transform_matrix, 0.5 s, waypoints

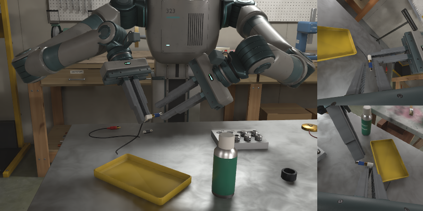R 631 -182 107, 56 33 -76, 49 -87 -1, 8. L 646 -133 132, -27 -77 -58, -58 -34 74, 23. Camera 1434 -209 379, -96 8 -29, 8 100 1
right matrix: 0.666 0.495 0.559 0.631 0.372 -0.869 0.327 -0.182 0.647 -0.010 -0.762 0.107; gripper: 0.008
left matrix: 0.765 -0.583 -0.272 0.646 -0.536 -0.345 -0.771 -0.133 0.356 0.735 -0.576 0.132; gripper: 0.023

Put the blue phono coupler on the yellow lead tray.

right matrix: 0.766 0.459 0.450 0.666 0.378 -0.888 0.263 -0.191 0.520 -0.031 -0.854 0.102; gripper: 0.001
left matrix: 0.767 -0.639 -0.051 0.656 -0.522 -0.576 -0.629 -0.057 0.372 0.509 -0.776 0.172
